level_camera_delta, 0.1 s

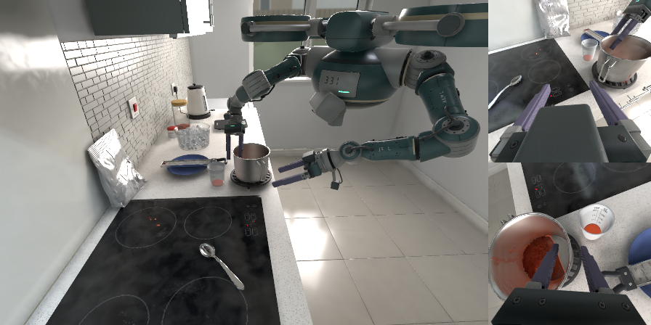R -50 468 909, -2 83 -56, -91 21 35, 44. L 106 422 674, -82 50 28, 33 0 95, 80. Camera 565, -1 48 88, 100 2 0

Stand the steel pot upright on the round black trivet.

R500496501 L500500500
